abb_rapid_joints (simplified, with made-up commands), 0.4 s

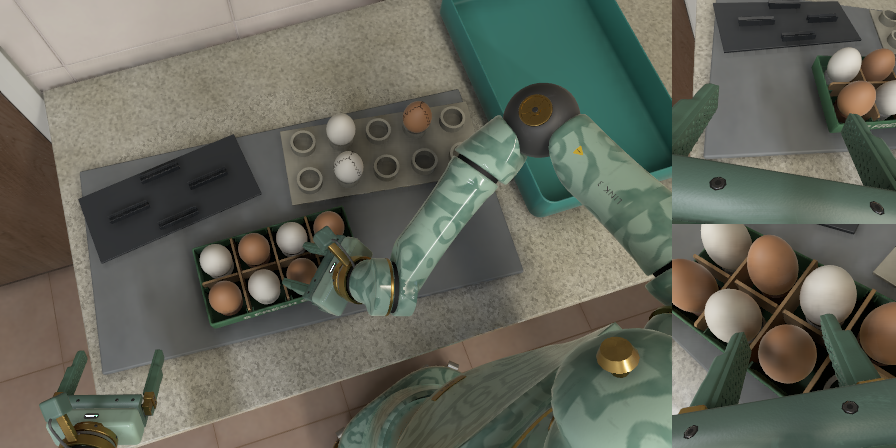R joints 87 7 -118 109 47 -77 -57, 430 66 99, 64 32 -70, 45 -90 0, 58. L joints -15 66 9 114 -102 44 -39, 448 364 172, 69 -48 -54, -57 -82 0, 100. Torso joints 526. Base. Camera 188 166 1044, 27 -19 -94, -58 -81 0
T_ROB_R: MoveAbsJ [87.2,7.3,-117.9,108.7,47.2,-76.8,-56.8], v10, fine, tool0;
T_ROB_R: g_MoveTo 57.9;
T_ROB_L: MoveAbsJ [-14.8,66.2,9.1,113.9,-102.2,44.0,-39.3], v10, fine, tool0;
T_ROB_L: g_MoveTo 100.3;
Set_torso [526.3];
Set_base [0.0,0.0,0.0];

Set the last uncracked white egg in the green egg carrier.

T_ROB_R: MoveAbsJ [92.6,16.6,-117.6,110.8,48.8,-70.2,-63.1], v200, fine, tool0;
Set_base [0.1,-0.2,0.0];
